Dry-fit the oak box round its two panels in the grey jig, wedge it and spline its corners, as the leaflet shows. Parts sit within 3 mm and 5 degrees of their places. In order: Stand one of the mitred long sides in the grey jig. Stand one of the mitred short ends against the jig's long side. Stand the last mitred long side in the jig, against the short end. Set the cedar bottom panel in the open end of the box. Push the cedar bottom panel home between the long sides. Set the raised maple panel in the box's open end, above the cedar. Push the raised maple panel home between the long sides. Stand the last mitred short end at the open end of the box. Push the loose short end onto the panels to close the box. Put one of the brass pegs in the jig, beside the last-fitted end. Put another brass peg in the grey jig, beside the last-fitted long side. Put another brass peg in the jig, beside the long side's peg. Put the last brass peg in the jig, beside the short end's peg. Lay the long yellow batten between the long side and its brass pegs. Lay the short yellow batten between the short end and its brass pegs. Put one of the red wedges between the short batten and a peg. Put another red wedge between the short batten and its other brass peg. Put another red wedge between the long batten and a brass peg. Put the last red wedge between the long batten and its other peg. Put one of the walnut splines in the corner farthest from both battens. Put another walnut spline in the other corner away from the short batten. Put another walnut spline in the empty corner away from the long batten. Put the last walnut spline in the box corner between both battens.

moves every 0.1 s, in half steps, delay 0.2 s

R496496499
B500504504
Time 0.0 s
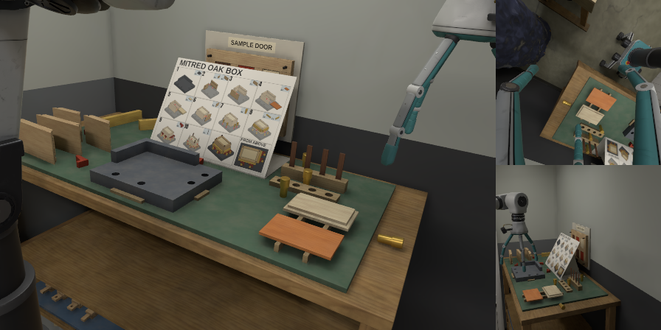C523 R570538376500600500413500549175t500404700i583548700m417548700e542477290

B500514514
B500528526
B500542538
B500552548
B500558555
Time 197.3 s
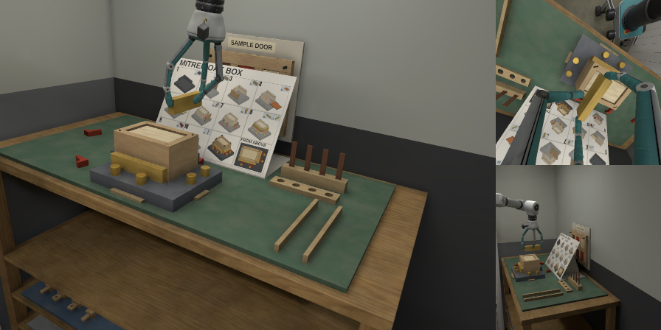C523 R478554473491599506414489549083t500508693i558533700m440535700e478463378

R502630494
R499612497
R496586499
R496552499
hold
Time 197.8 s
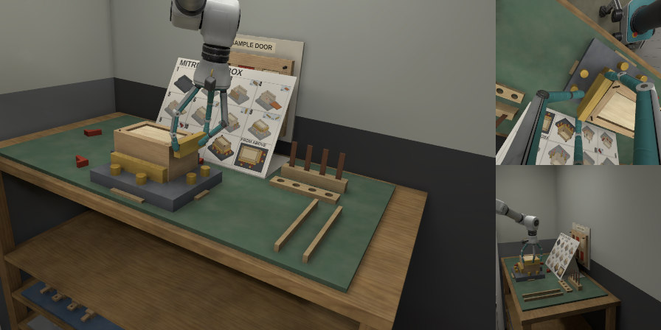C523 R482579469490599505413489548083t500508693i558533700m440535700e479466382

R496508499500500500500
hold
hold
hold
hold
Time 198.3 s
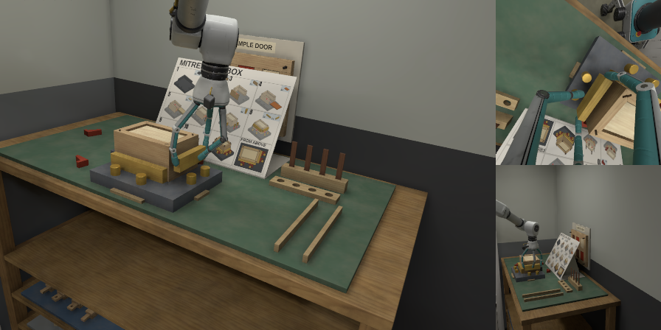C523 R482586469490599505413489548083t500508693i558533700m440535700e480467385

hold
R498496499
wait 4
R497498501
hold
hold
R492510504500502500500
R488520504
R489532502
R491534501498502499500
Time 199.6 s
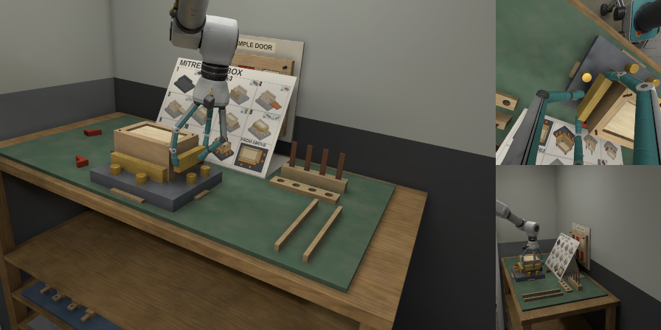C523 R481587469490599505413489548083t500508693i558533700m440535700e480467385

R493530502e507518522
R490522503500502500500
R493514502
hold
hold
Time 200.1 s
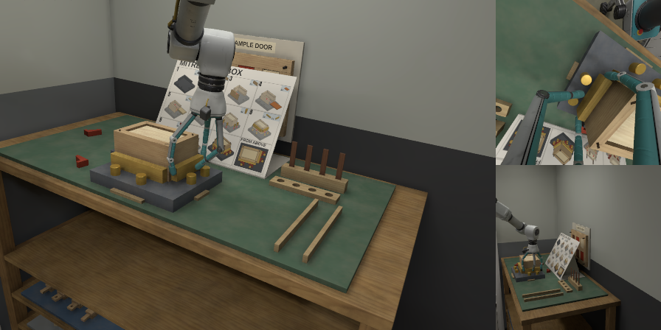C523 R480593470490599505414489549083t500508693i558533700m440535700e481469389

hold
Ri507504500m495503500
Ri510506499m492505500
Ri512507499m491505500
Ri504503500m497502500
R496498499i498499500m501499500
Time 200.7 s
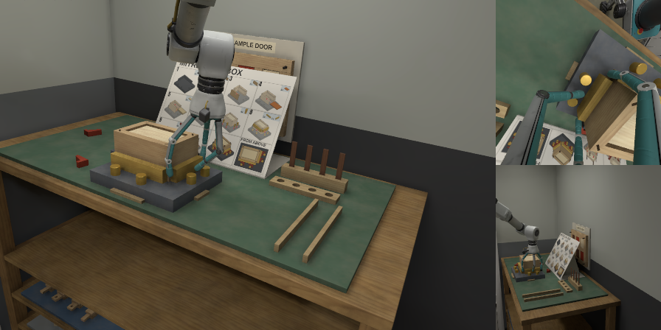C523 R480594470490599505414489550094t500508693i566538700m434539700e481470389

Ri495497500m503498500
hold
hold
R498498499
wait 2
R504478493
R512460489
R518444485
R517440487
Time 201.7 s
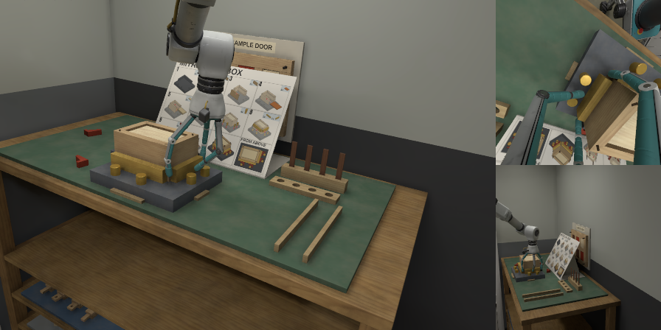C523 R480593470490599505414489549093t500508693i565537699m434538700e481469389

R511454491
R506472496
hold
hold
hold
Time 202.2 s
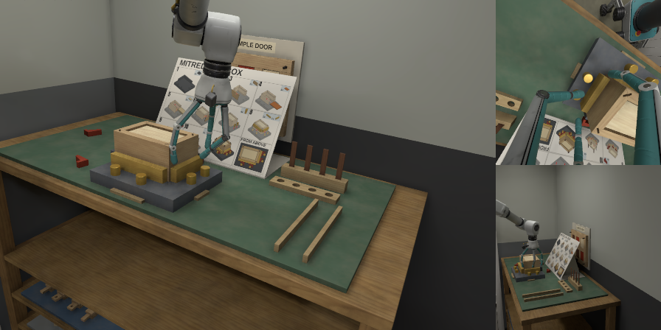C523 R483584468490599505414489550093t500508693i565537699m434538700e480466383

hold
R498472499t500458506i470483500m531482500
R496446501e496500486
R488412511t500465503e494494481
R475394525t500487500m506496499e497498490
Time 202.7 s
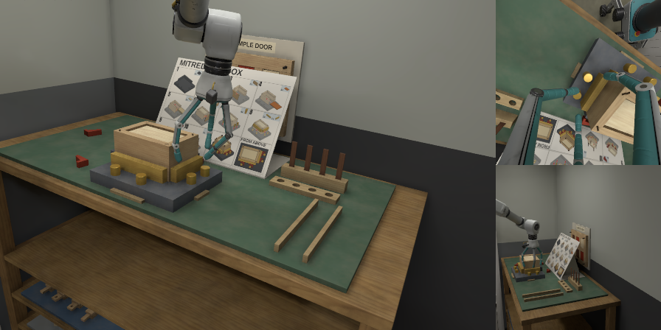C523 R483582468490599505414489550072t500482699i547527700m453528701e480466383

R453404552499498497500e506504519
R432428576499496497500e516518552
R416464596499496496500
R409492606499496496500
R406508609499496496500
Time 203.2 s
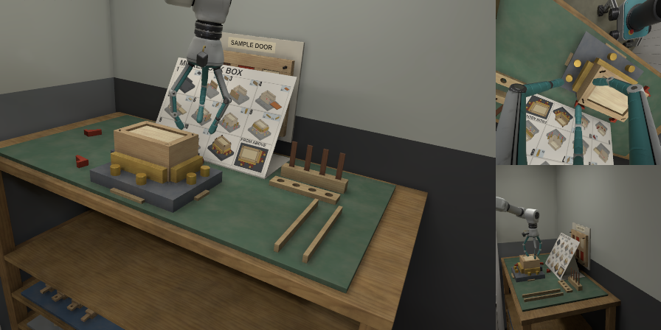C523 R476565476491600505413490549068t500460699i535520699m465520699e479465383

R405516611501494496500
R405518611501494496500
R405518611501494496500
R403518611501496496500
R401518610501496496500
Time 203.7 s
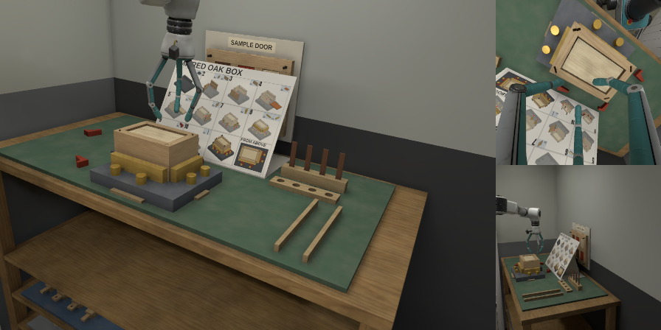C523 R458567499494600504411493546068t500460699i535520699m465520699e483474405

R404520609501496496500
R405526605501494496500
R411544599
R422568587501496496500
R440592564e460556581
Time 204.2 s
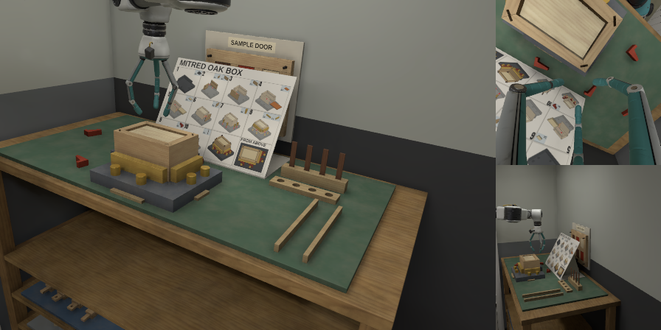C523 R439572521497600504410495542068t500460699i535520699m465520699e480489432

R458608543
R478600522
R489582507
R497552501
hold
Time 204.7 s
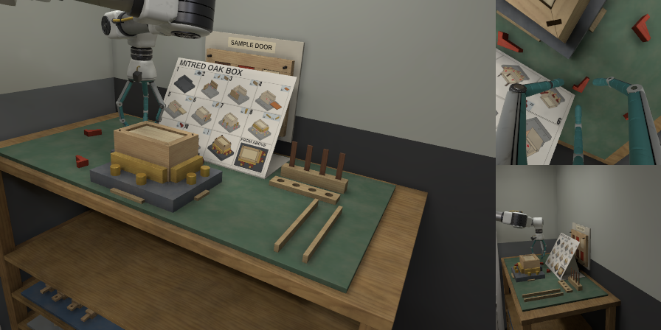C523 R429591533498600504409497541068t500460699i535520699m465520699e472500449

R499508497
hold
hold
hold
hold
hold
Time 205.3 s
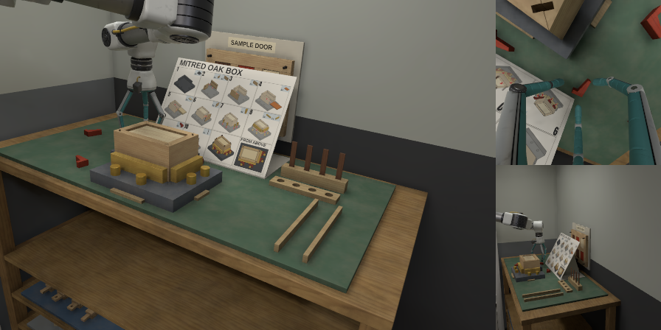C523 R429596533498600504409496541068t500460699i535520699m465520699e471503450

hold
hold
hold
R499496496
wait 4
R497514497500498500500
R497530497499498497500
R497542497497496497500
R497542497
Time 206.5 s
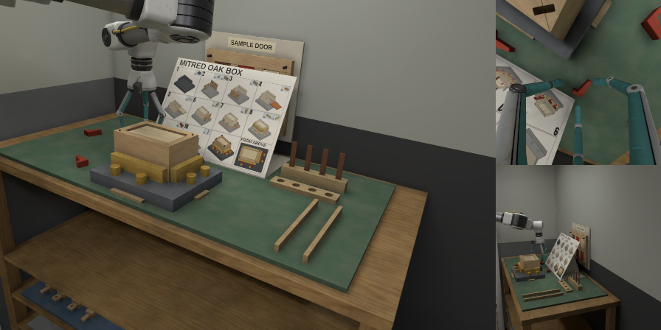C523 R429596533498600504409496541068t500460699i535520699m465520699e472502449

R497530497
hold
R499502497500500500500
hold
hold
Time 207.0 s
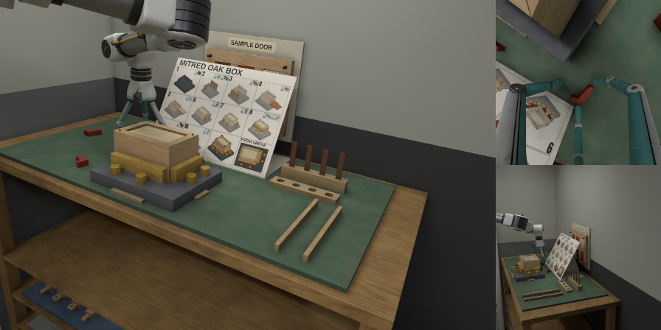C523 R429604532499600503408498539068t500460699i535520699m465520699e470506451

Ri492495500m508496500
hold
hold
Rm503498500
R499498497i496499500m504498500
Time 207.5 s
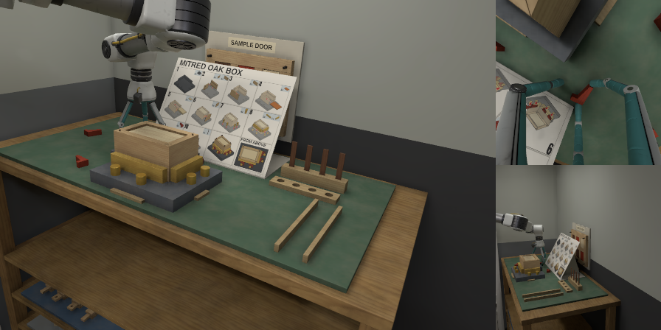C523 R429604532499600503408498539058t500460699i529516700m471517699e470506451

Ri494499500m506497500
Ri492499499m507498499
Ri491499499m508498499
Ri490499498m509499498
Ri489499498
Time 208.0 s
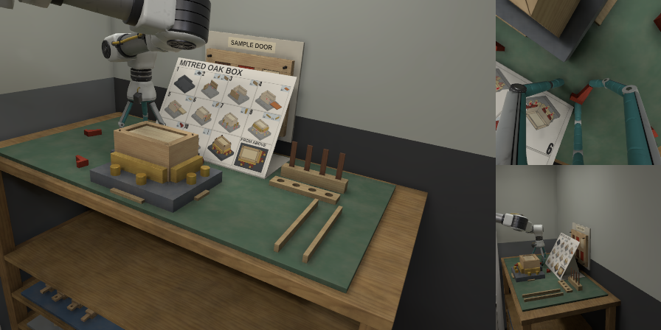C523 R429604532499600503408498539056t500460699i528516700m472515700e470506451

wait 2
R499470497
R499440497
R498402499
R499376496
R505362485
R519362469501502503500
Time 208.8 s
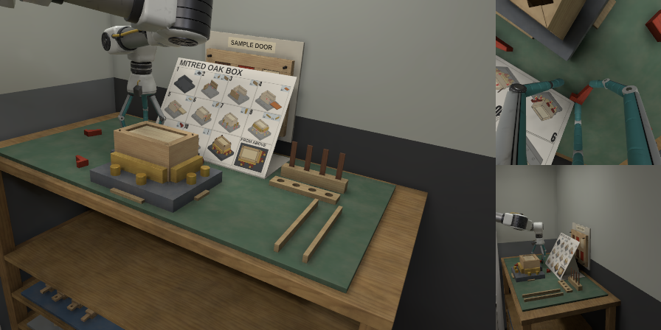C523 R429597532499600503408498540056t500460699i527516700m472515700e471503450

R542382440502504507500
R561410413505504510500
R577438393506506513500
R585460381506506513500
R588470378506506513500e530414339
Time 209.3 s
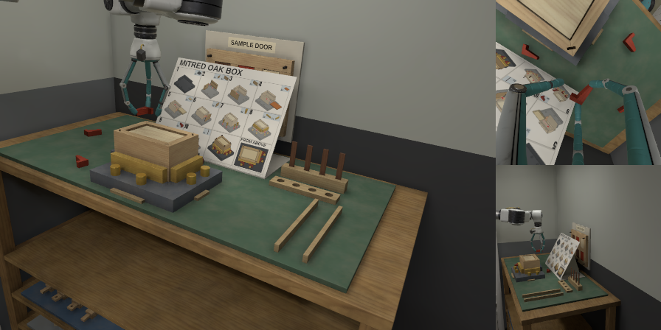C523 R435572525496600505409495541056t500460699i527516700m472515700e478492439

R589476376506506513500e515420338
R587476375506506515500e503432343
R587478375506506515500
R589478376506506515500
R589480376506506515500
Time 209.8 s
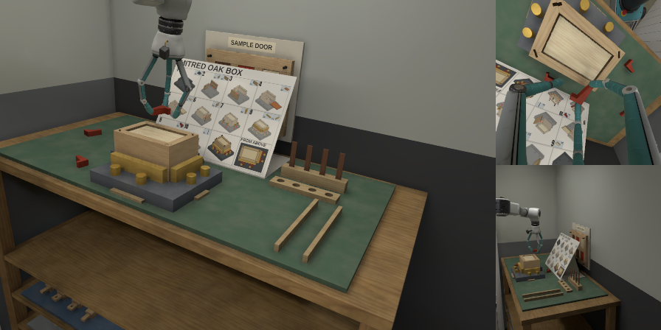C523 R452566502488599510412485544056t500460699i527516700m472515700e484475407

R589488376506506515500
R586502379506506515500e467480385
R576538395504506512500e475496418
R561576415503506510500e487512451
R538608445
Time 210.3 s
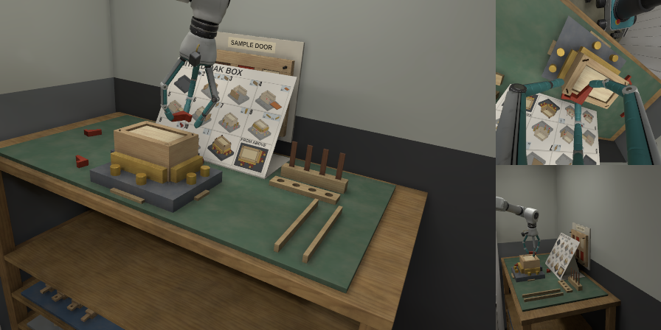C523 R472564475477596515416473547056t500460699i527516700m472515700e477465375

R520622471501502503500
R508612488
R502590494
R499556497
hold
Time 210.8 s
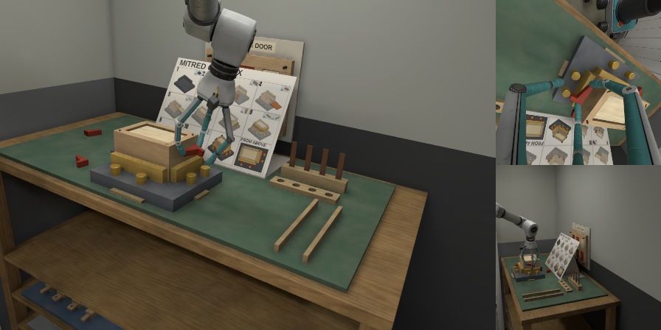C523 R478583466473595517418468548056t500460699i527516700m472515700e478468375

hold
hold
hold
hold
hold
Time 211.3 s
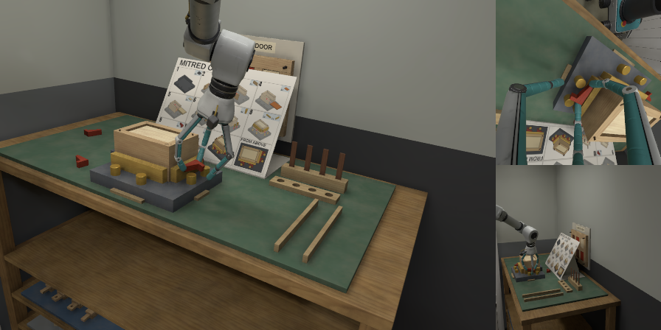C523 R478590466474595517418469548056t500460699i527516700m472515700e479470378

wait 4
R497498501
hold
hold
R494504506498496499500
R490510509498494499500
R490518509497494501500
R494526506
R497530503
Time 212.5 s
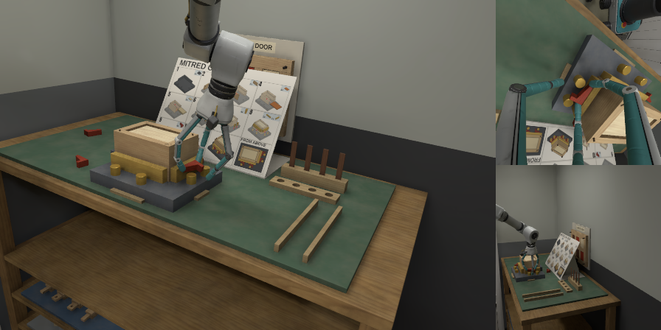C523 R478591467474595516417469547056t500460699i527516700m472515700e479470379

R497530501
R496520499
R496510499501500498500
hold
hold
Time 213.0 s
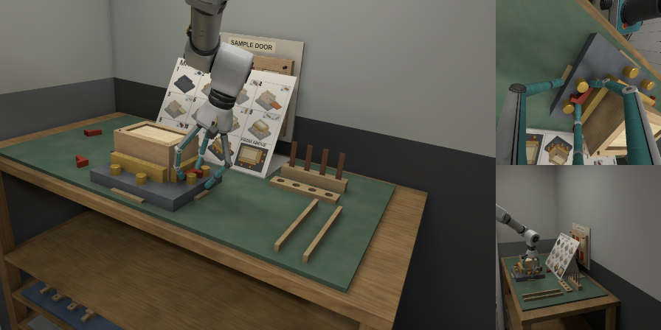C523 R477597468473595515417469546056t500460699i527516700m472515700e481472383

hold
Ri500499500m501500500
Ri500499500
Ri500501500m500501500
Rt500498500i500501500m499501500
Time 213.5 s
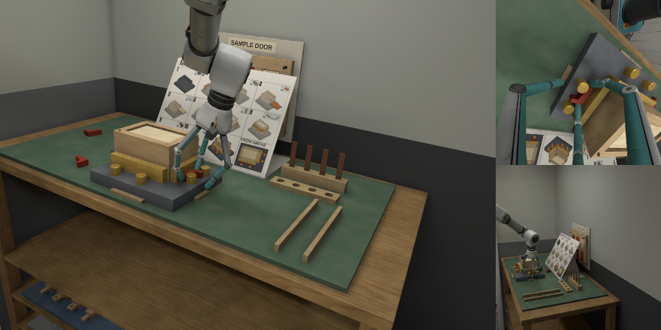C523 R477597468473595516417469546057t500460699i528516700m471516700e481472383

Ri501502500
Rt500501500
hold
R500498500t500503500
R503500497
R506500496
R504500493t500501500
R501500490498498499500
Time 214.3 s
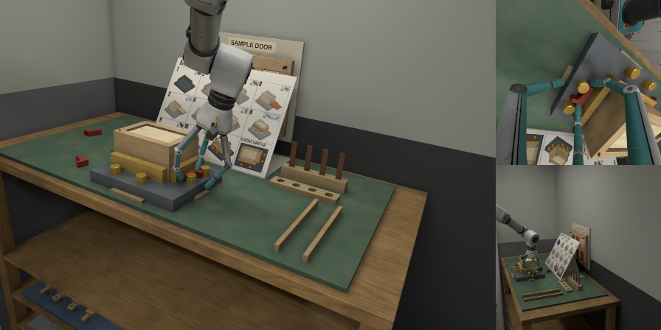C523 R478597467473595516417469546059t500461699i530517700m470517700e481472383

R494500485e500510494
R491498484e500510494
R486498485m500497500e499504491
R486496487
R485498489m500499500
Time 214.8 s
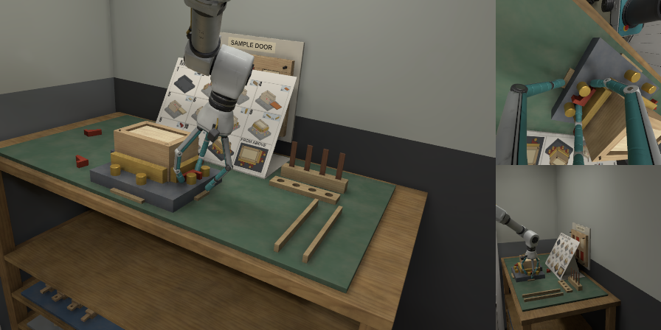C523 R478598465473595515416470546059t500462699i530518700m470518700e481472382

R489498490m501500500
Ri502501500m499502500
hold
hold
hold
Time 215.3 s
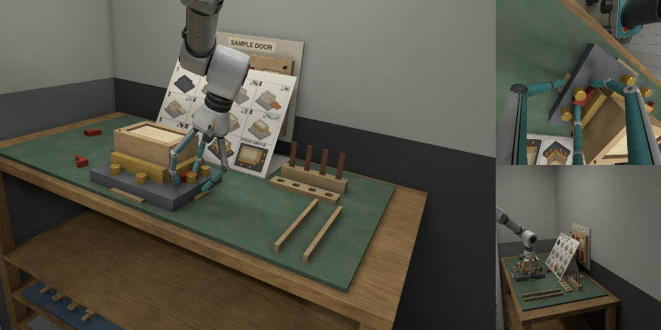C523 R476598463473595515416470546059t500462699i530518700m469516700e480471380

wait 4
Ri502501500m498501500
hold
hold
R504484501t500498500i502501499m498502499
R510466501
R515434499i501500500
R514408496500502500500
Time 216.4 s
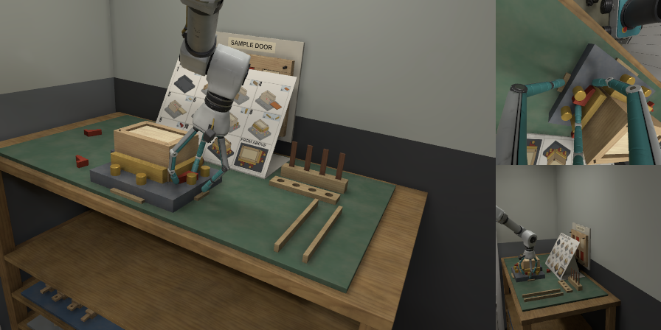C523 R476597463473595515416470546065t500461699i534520699m466519699e480471380

R506386502497506501500
R499378515493514502500
R492400542483532501500
R485430569473550499500e518494565
R480460588465564497500e528508598
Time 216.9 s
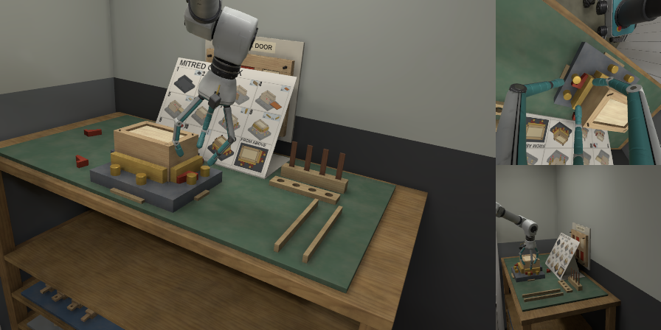C523 R479578464474595514419470550067t500460699i534520700m465520699e477466374

R479478599464572494500
R478486600465574492500
R478488600466576488500
R477488600467576486500
R477488600469576485500
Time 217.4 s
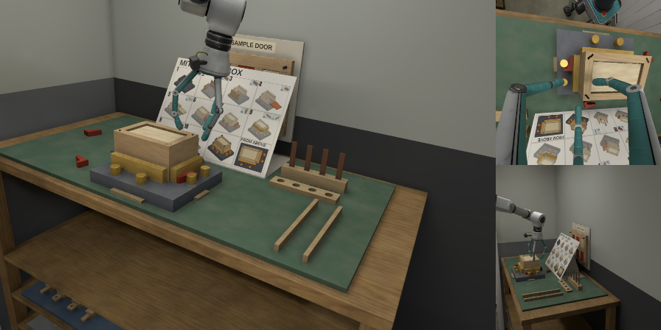C523 R476571481481598502449489585067t500460699i534520700m465520699e481467390

R477490600470576483500
R477496598473576480500
R478518594474574478500
R480546588476570477500
R484576566483554482500
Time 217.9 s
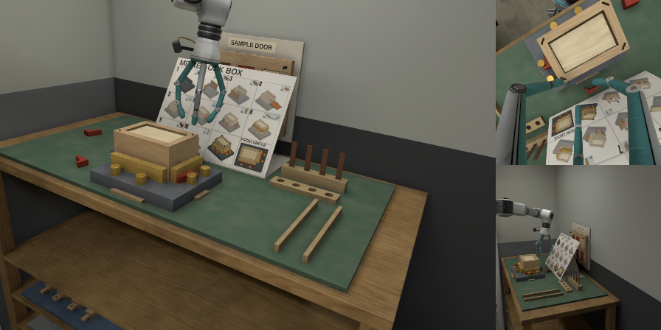C523 R473569501489599488499512599067t500460699i534520700m465520699e483478416

R488596542489536488500
R494594519
R496576505
R498548499501502498500
hold
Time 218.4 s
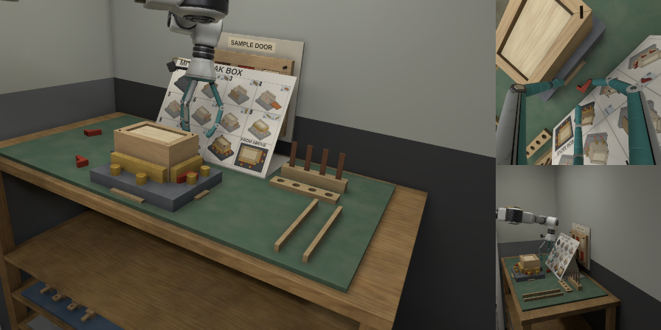C523 R471585511493598480530521593067t500460699i534520700m465520699e479492435

hold
hold
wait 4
R498496495
hold
hold
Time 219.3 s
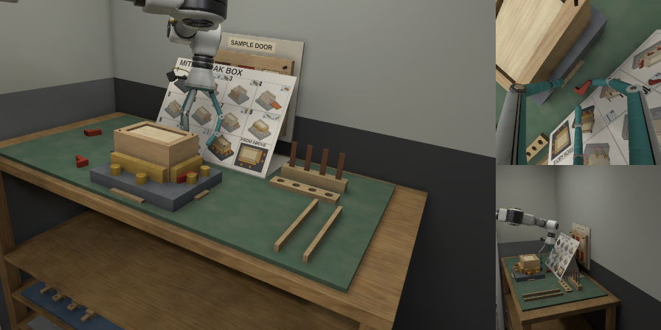C523 R471590512493598480531521593067t500460699i534520700m465520699e479494436

hold
hold
Rt500510502
Rt500507503
Rt500509502
Rt500512500
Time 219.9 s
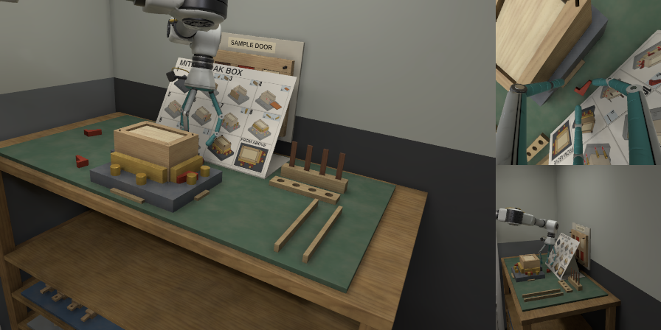C523 R471590511493598480531521593063t500466701i534520700m465520699e479493436

Rt500513499
Rt500513499
Rt500513499
Rt500511498
hold
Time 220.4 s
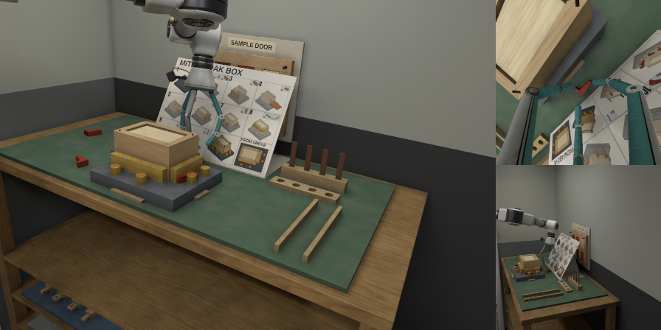C523 R471590511493598480531521593052t500482701i534520700m465520699e479493436

hold
R499512496t500501500
R500530494
R499548491
R497558490
